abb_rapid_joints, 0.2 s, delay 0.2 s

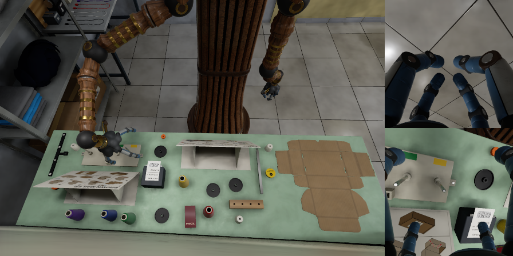R joints 73 74 -102 78 88 -90 -51, 564 -570 932, -29 17 -94, 52 85 -1, 186, tips 0 -101 179, 104 0 179, 0 105 179, -105 0 179. L joints 91 -1 50 50 0 -50 -51, -178 441 426, 0 0 -100, 0 -100 0, 30, tips 0 24 178, 25 0 179, 0 -25 179, -25 0 179. Torso joints 475. Base. Camera 977 -105 1975, -46 -7 -89, -6 100 -5
T_ROB_R: MoveAbsJ [72.7,73.6,-102.2,77.9,88.1,-90.3,-51.3], vmax, fine, tool0;
T_ROB_R: g_MoveTo 186.4;
T_ROB_R: Set_thumb [0.0,-101.0,178.9];
T_ROB_R: Set_index [104.5,0.1,179.1];
T_ROB_R: Set_middle [0.0,104.9,179.2];
T_ROB_R: Set_ring [-105.1,0.0,179.0];
T_ROB_L: MoveAbsJ [91.4,-0.6,49.6,50.3,0.5,-50.0,-51.3], vmax, fine, tool0;
T_ROB_L: g_MoveTo 29.5;
T_ROB_L: Set_thumb [0.0,24.4,178.4];
T_ROB_L: Set_index [24.6,0.0,178.7];
T_ROB_L: Set_middle [0.0,-24.7,178.8];
T_ROB_L: Set_ring [-24.5,-0.1,178.7];
Set_torso [474.5];
Set_base [0.0,0.0,0.0];

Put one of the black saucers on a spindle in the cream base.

T_ROB_R: MoveAbsJ [71.1,76.8,-99.1,85.9,87.2,-88.2,-38.2], vmax, fine, tool0;
T_ROB_R: g_MoveTo 160.0;
T_ROB_R: Set_thumb [0.0,-92.4,178.7];
T_ROB_R: Set_index [84.5,0.1,178.8];
T_ROB_R: Set_middle [0.0,86.0,179.2];
T_ROB_R: Set_ring [-85.3,0.0,179.0];
T_ROB_L: MoveAbsJ [91.4,-0.6,49.6,50.2,0.4,-49.9,-51.3], vmax, fine, tool0;
T_ROB_L: g_MoveTo 30.2;
T_ROB_L: Set_thumb [0.0,25.3,178.3];
T_ROB_L: Set_ring [-24.6,-0.1,178.7];
Set_base [0.2,0.0,0.0];
